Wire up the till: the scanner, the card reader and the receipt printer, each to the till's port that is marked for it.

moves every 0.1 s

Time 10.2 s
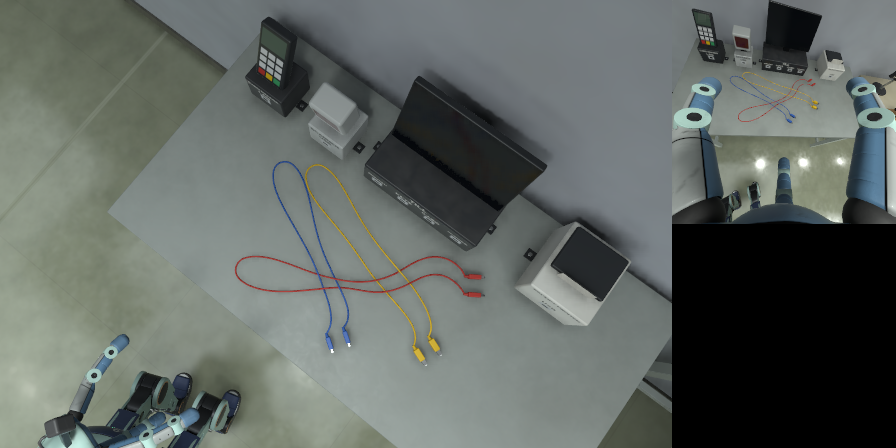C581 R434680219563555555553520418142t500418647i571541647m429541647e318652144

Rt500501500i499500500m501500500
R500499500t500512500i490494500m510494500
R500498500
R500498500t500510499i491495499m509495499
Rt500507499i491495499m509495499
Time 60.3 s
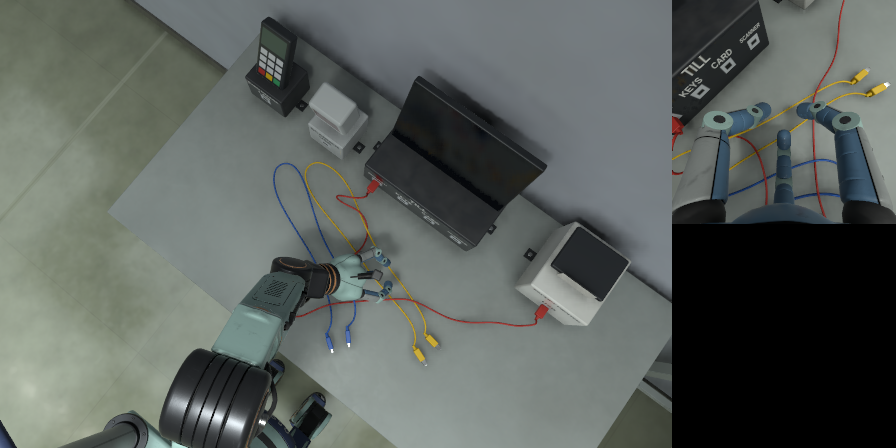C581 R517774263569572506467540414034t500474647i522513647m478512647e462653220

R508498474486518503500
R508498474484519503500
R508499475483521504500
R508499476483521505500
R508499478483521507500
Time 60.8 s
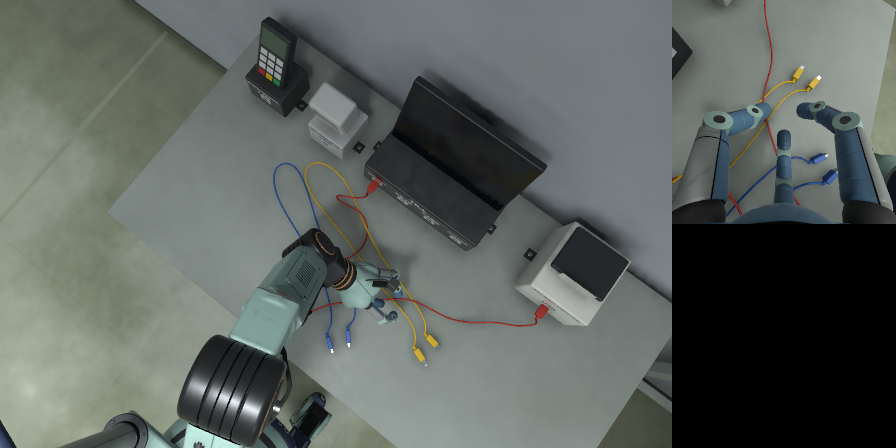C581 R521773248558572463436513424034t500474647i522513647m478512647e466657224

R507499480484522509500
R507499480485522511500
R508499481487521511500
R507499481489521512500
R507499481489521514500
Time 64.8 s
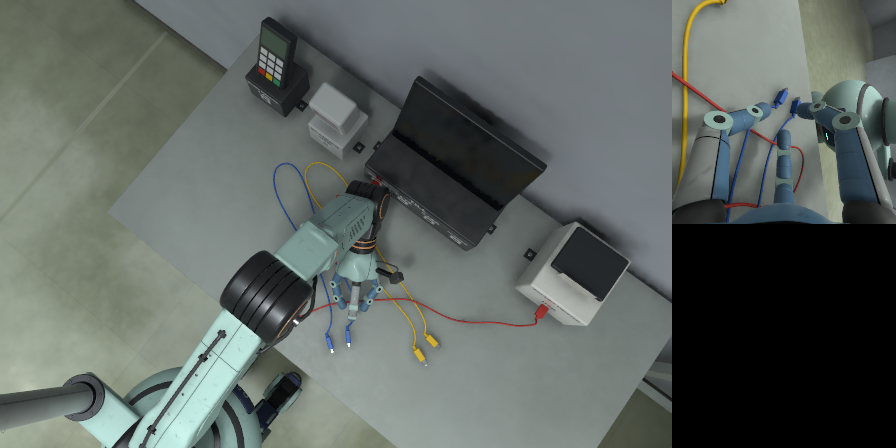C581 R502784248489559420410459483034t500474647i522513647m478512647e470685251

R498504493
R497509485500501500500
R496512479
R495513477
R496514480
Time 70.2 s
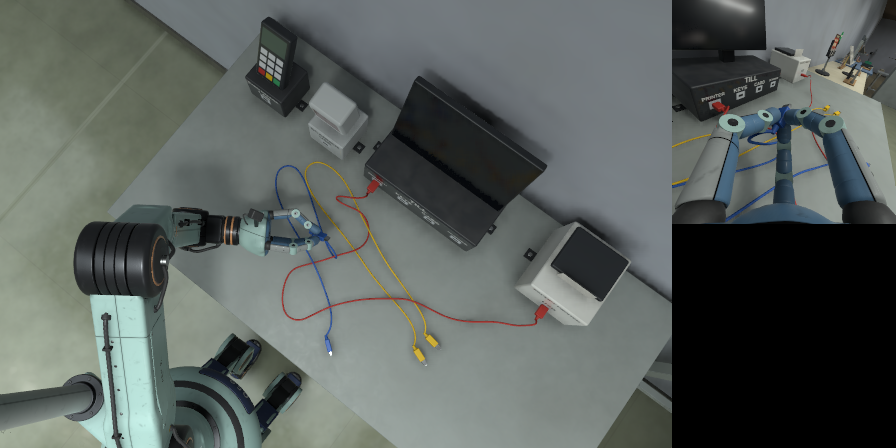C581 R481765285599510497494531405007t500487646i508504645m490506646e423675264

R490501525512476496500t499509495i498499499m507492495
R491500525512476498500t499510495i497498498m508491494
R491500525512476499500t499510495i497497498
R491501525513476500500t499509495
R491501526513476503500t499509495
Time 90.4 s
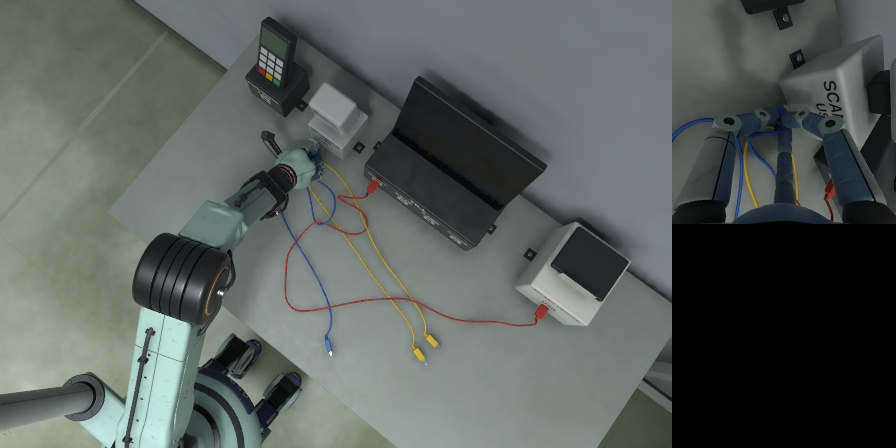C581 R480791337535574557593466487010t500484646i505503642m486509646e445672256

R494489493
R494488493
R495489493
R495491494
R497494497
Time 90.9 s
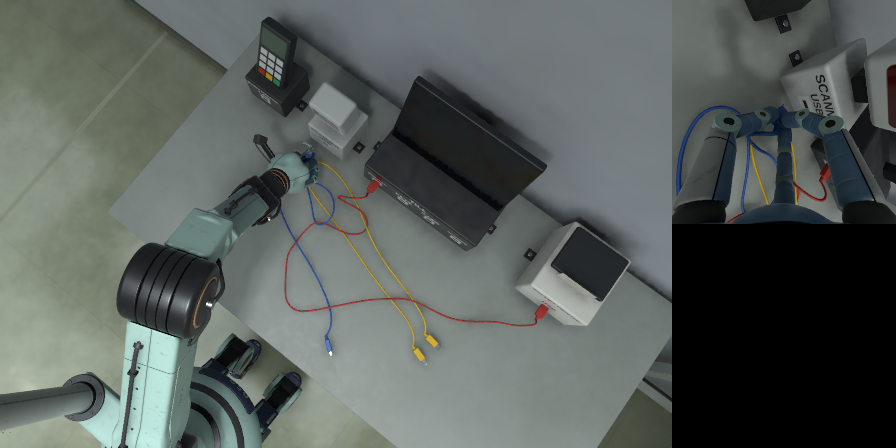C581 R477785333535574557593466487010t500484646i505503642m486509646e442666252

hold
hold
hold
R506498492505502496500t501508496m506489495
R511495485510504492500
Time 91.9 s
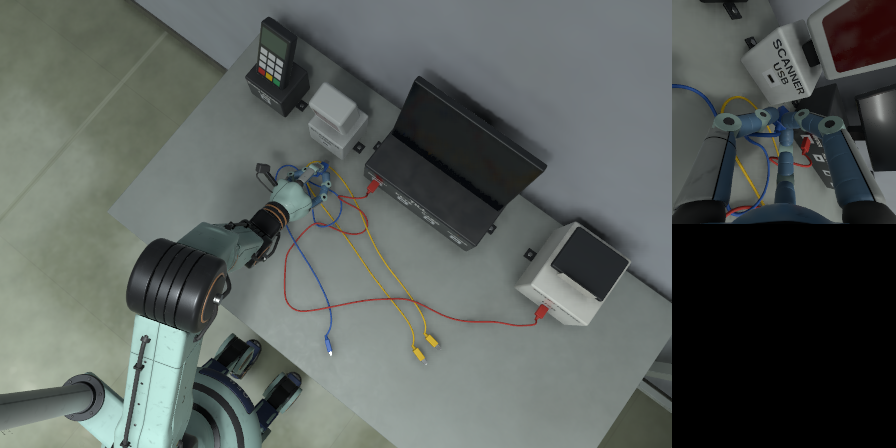C581 R485780323554545571582455466009t500485646i505503642m487511646e444669254

R512495484513504491500
R508497489508502494500
R503499496503501497500
hold
hold
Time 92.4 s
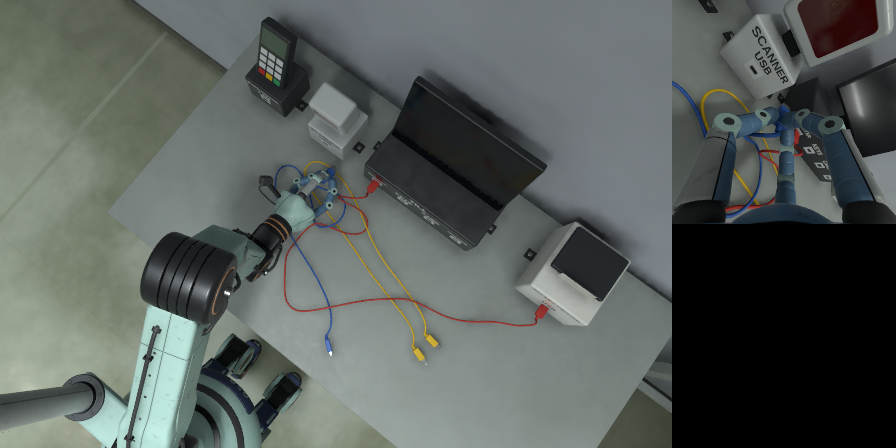C581 R488778319560531573577452457009t500485646i505503642m488511646e447674257

R492507509
R484515517
R480520522
R481520523
R490515521
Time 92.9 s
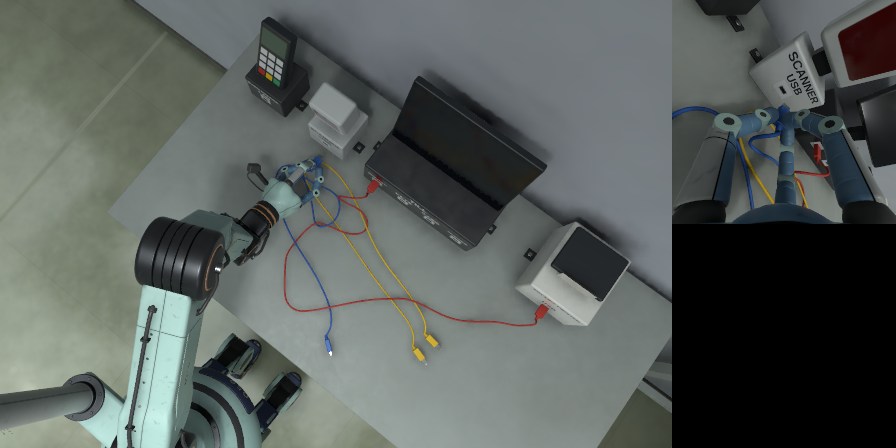C581 R480787329561531573577452457009t500485646i505503642m488511646e441682264

R499507517
R502503510
hold
hold
hold
R502500505505505506500
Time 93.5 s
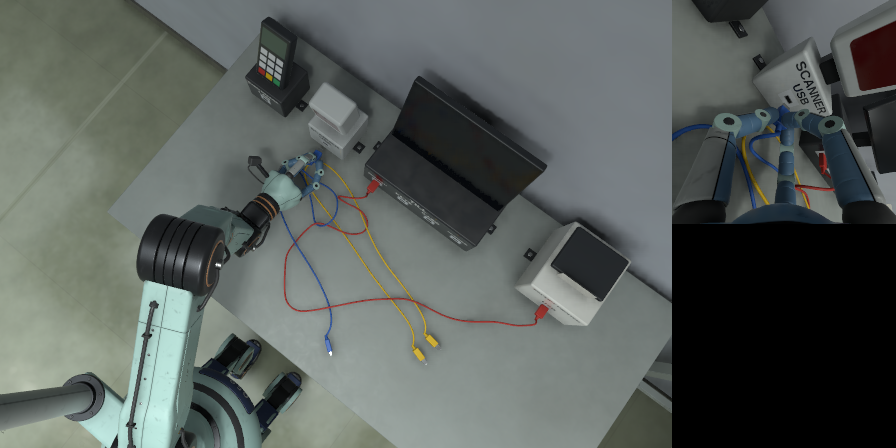C581 R480788332560531573577452457009t500485646i505503642m488512646e440684266

R504500509508509512500
R504500508506507509500
R504500504
R503501503
R503502502
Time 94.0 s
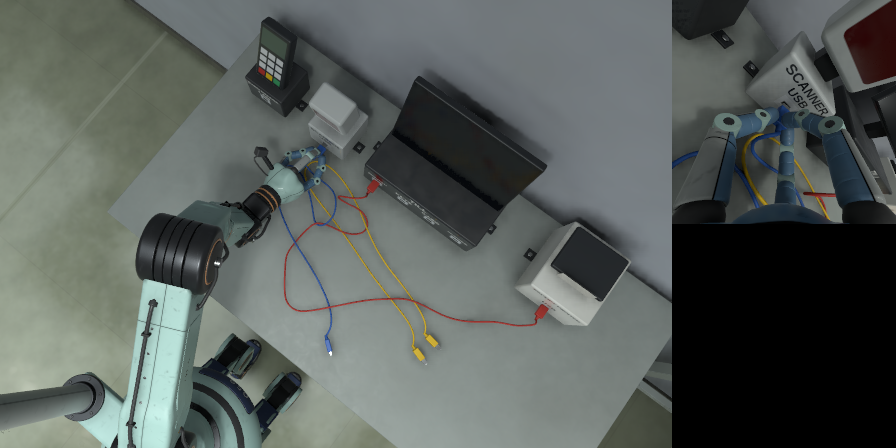C581 R483788336563532570577465447009t500485646i505503642m488512646e440685267

R503502502
R503502502
hold
hold
hold
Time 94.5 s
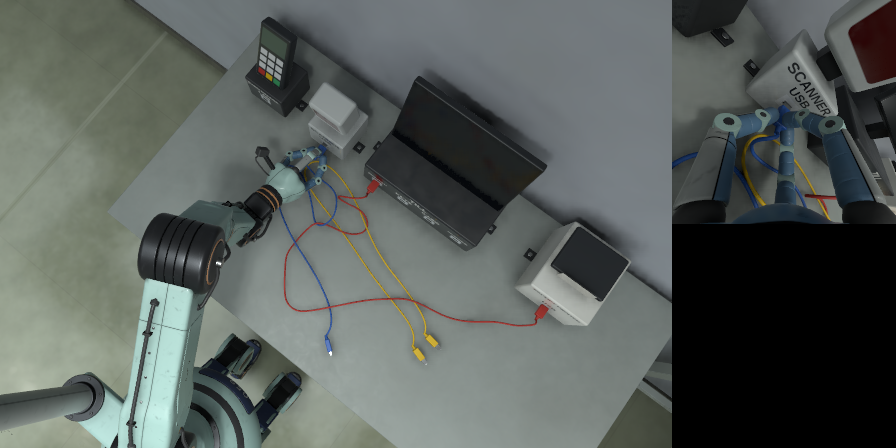C581 R483789336563532570577465447009t500485645i505503642m488512646e440686267

R502498502502500502500
R503497503504500505500
R503498503504500506500
R503499502504500504500
R502499503500500500500
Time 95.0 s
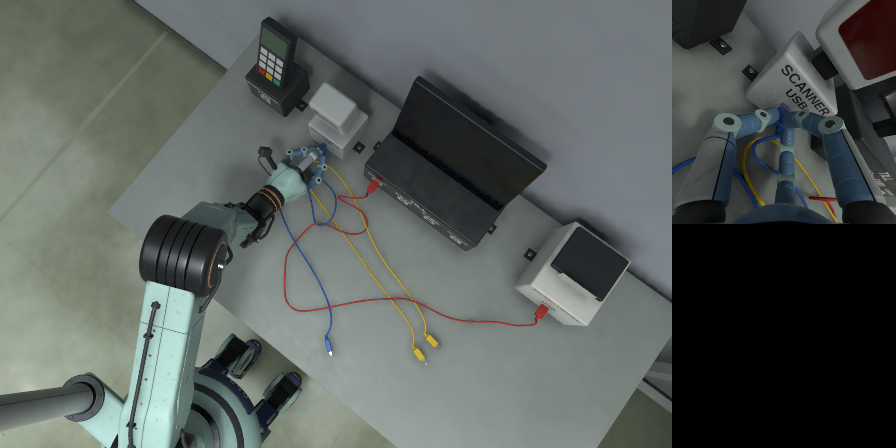C581 R483788336561533572579474445009t500485645i505503642m488512646e441685266

R502499503496500495500
R502500503495500492500
R501501504494500491500
R502501504494500492500
R502501503496501494500
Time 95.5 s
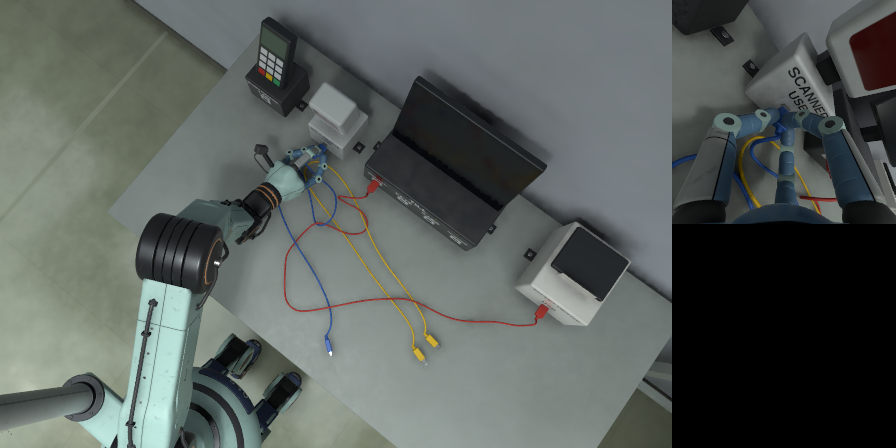C581 R483789337565532569575459449009t500485645i505503642m488512646e439686267

R502501502500501500500
R503500502503500504500
R503499502504500505500t500506498i498499499m508490494
R503499502504500504500
hold
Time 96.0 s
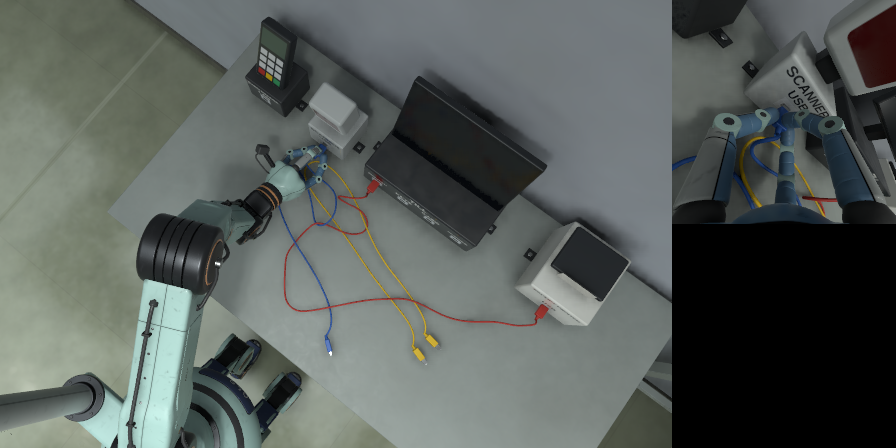C581 R483789337563533570577465447008t500485645i505503642m489512646e440685267

hold
hold
Rt500510496i496498497m510489493
R503500503i495498497m511488493
R503500504
R503500504
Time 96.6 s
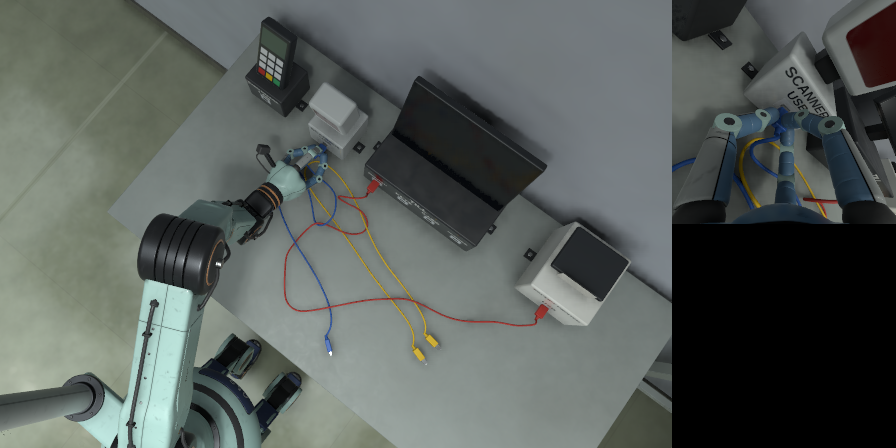C581 R484788337563533570577465447008t500485645i504503641m489511645e440685267

R504500505
R505501505
R505501505
R504501505t500510495i498499499
R504500505
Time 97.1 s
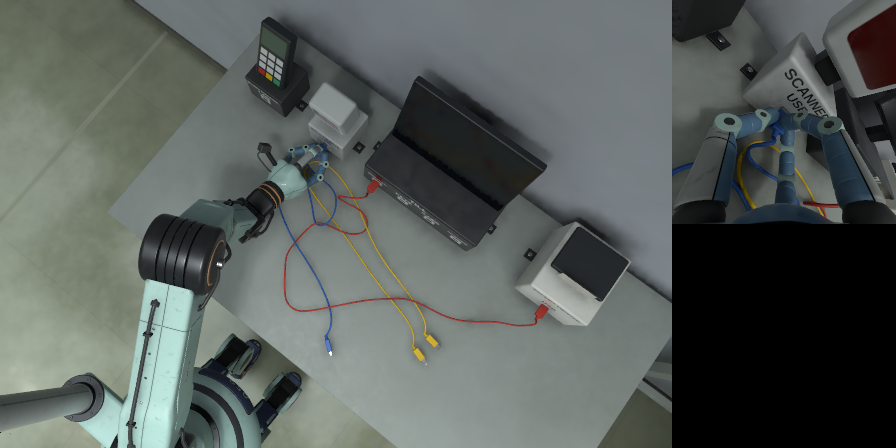C581 R484789338563532570577465447007t500485646i503502640m489511645e440686267

hold
hold
R503501504
R503502504
Rm509487493
hold
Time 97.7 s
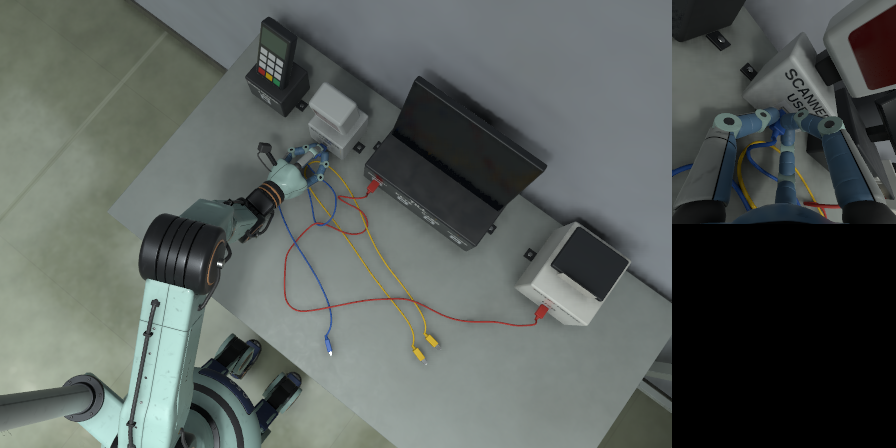C581 R484789338563532570577465447007t500485645i503502640m490512645e440686267

R503500504
hold
hold
R502500502t500508497i501500501m506487495
R501500501t500506498m504491497
R501500501t500502499m501497499
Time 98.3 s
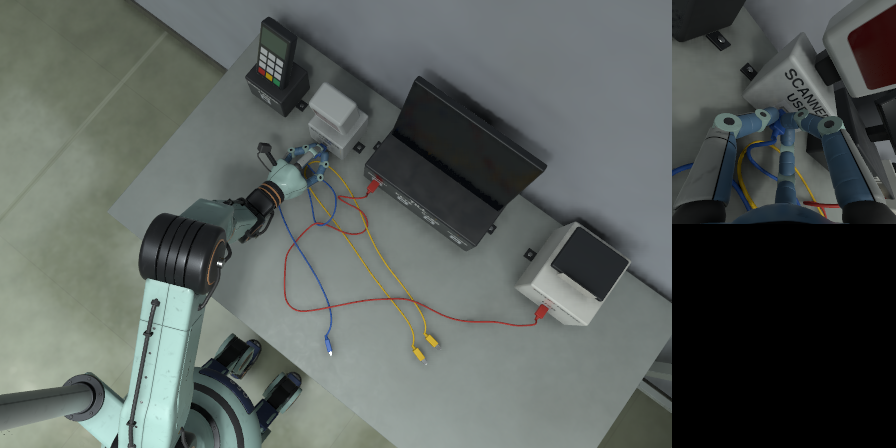C581 R484789338563532570577465447008t500485646i504502641m489512645e440686267

R500500500t500499500i500501500m499501500
R500499500t500497500i502502500m498501500
Rt500495500i504503500m496502500
R501497500t500491500i512507503m491502500
R500495500t500493500i514507504m491500501
R498494497498498499500i512506504
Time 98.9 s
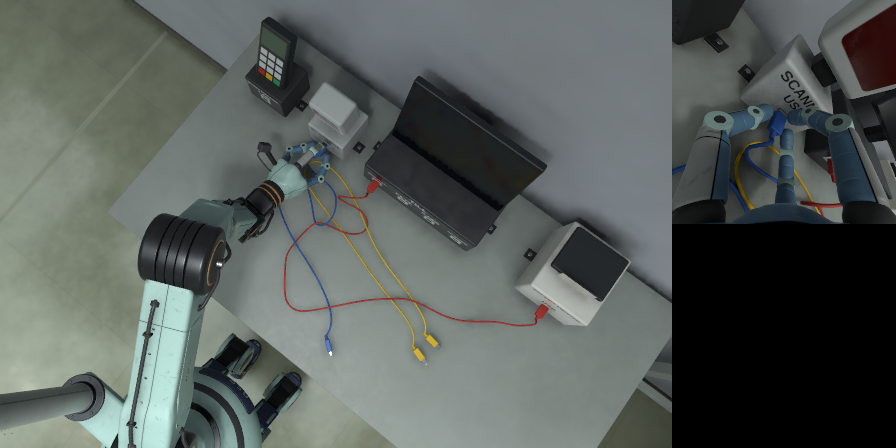C581 R484787338563532570577465447023t500477646i511507643m483514645e440685266

R495494493496496497500t500499501i508504503m497499501
R492494489495495495500
R490497486494494494500
R490499486495494495500i502501501
R492500488497496497500
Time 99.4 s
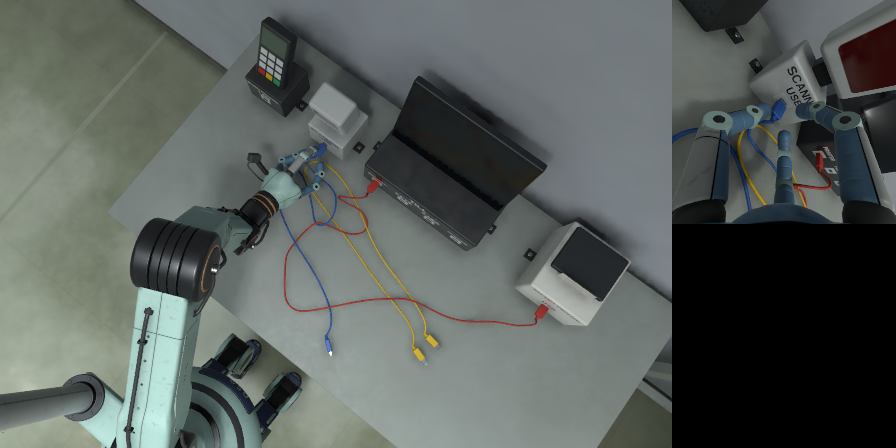C581 R480785332559534573578454458034t500475647i521512646m478513647e440680264

R495501493
hold
R500500500
hold
R501501500
R504508503
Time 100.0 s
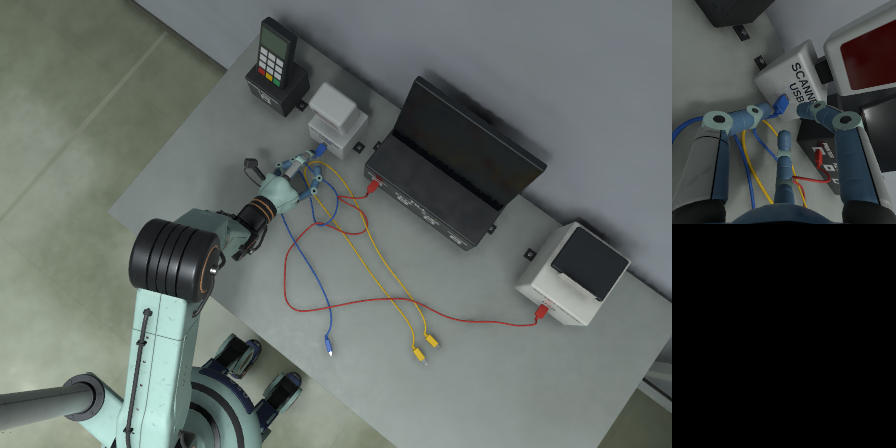C581 R479786330559534574578453459035t500474647i522513647m478513647e440680263

R506514506500499500500t500506500i495497500m504497500
R507513509
R507508509500499500500t500506500i495497500m504497500
R505503505t500506500i495497500m504497500
R502501501t500506500i495497500m504497500
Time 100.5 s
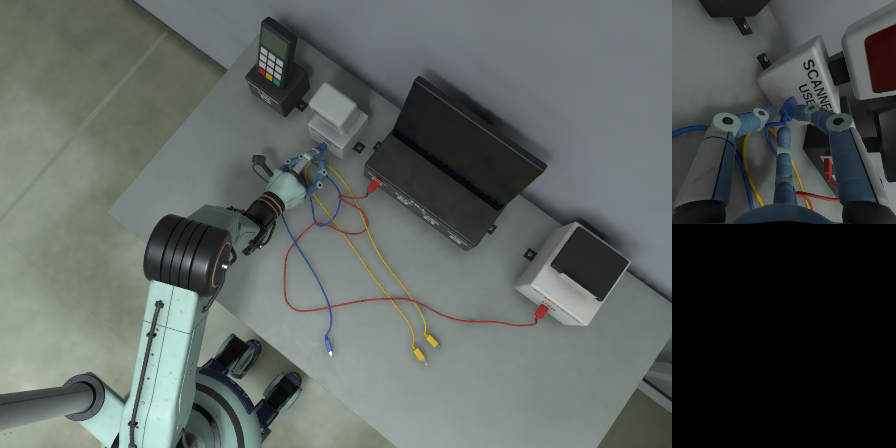C581 R482791334558534574579453460020t500483647i516509647m483509647e442685266

Rt500506500i495497500m505497500
Rt500506500i495497500m505498500
Rt500506500i495497500m505498500
Rt500501499i499499499m505497500
Rm505497500
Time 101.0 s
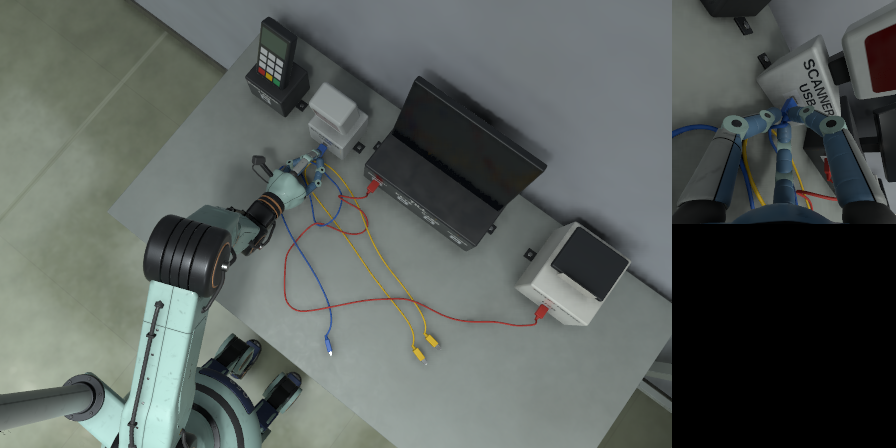C581 R482791334558534574579453460009t500488647i512507648m490506647e442685266

Rm505497500
Rm506497499
Rm506497499
Rm505498499
Rt500505498i493496497m508496496
Rt500510496i487493493m514493491
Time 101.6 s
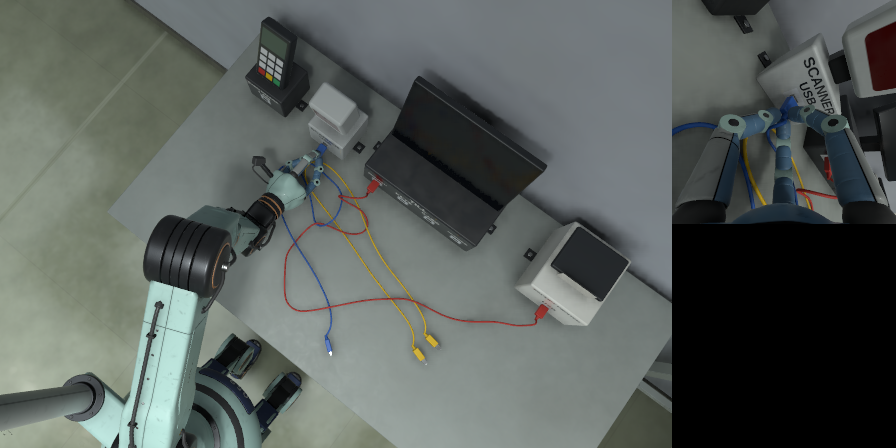C581 R482791333558534574579453460007t500487647i513507647m493503648e442685266

R501497502t500513493i482490489m518490487
R501495501500501500500m518491487
R502496502
R502498504t500512494i485492491
R503499506
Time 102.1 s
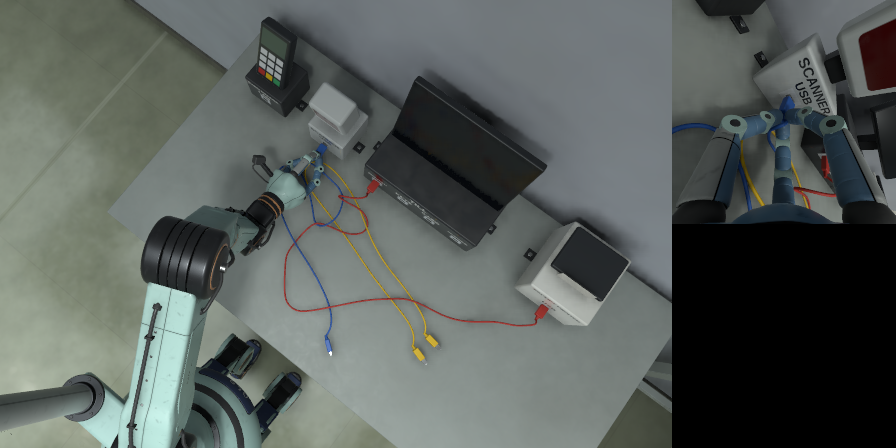C581 R482789333559535573578453459003t500490646i509505645m492502647e442684265

R504499507
R505500507
R505500508
R506499509
R505500508
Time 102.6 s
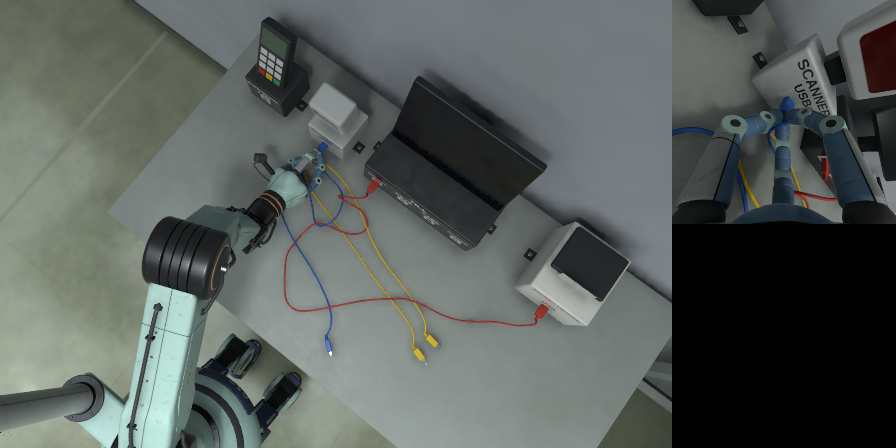C581 R483789334558535573579453460003t500490646i509505645m492502647e442684265

R505499508
hold
hold
R503499505
R502499503
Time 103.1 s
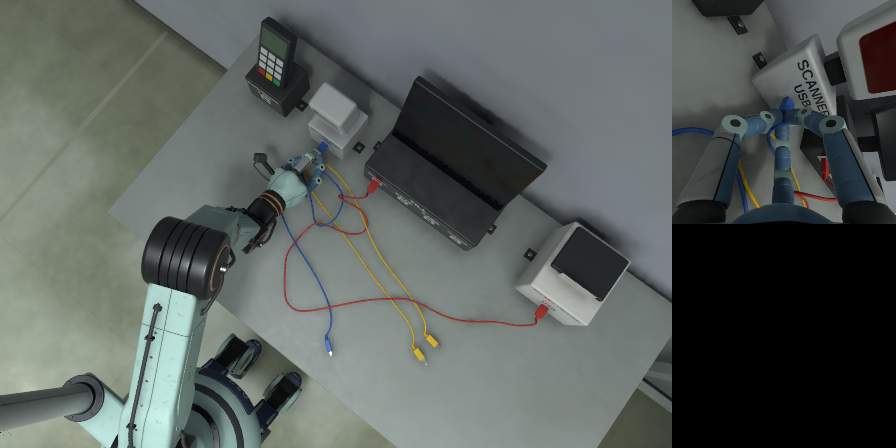C581 R483789334558535573579453460003t500490646i509505645m492502647e442684265

R501500501
R500500500
R500500499
hold
R499499498t500508496i490495495m514494492
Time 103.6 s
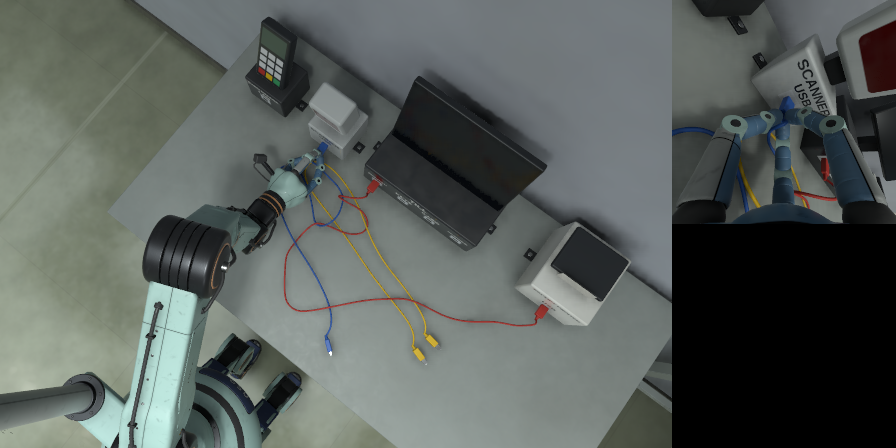C581 R483789334558534574579453459003t500490646i509505645m492502647e442684265

hold
R499500498t500509495i488494493m516493490
Rt500510495i487493492m517492489
Rt500512494i485492491m519491488
hold
Rt500511494m518491488
R500499500t500506496i491495494m511495491
